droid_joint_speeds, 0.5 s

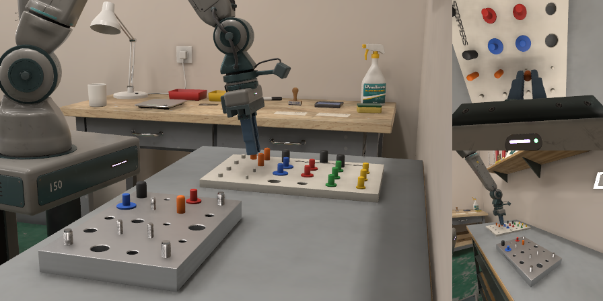R joints -37 23 -16 123 9 25 6, 477 168 67, 18 3 -98, 15 -99 0, 12. Torso joints 514. Camera 941 -878 315, -44 87 -22, 89 45 0

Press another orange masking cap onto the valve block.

[0.49, -0.22, 0.02, 0.20, 0.05, 0.01, -0.54, 1.00, 0.000]
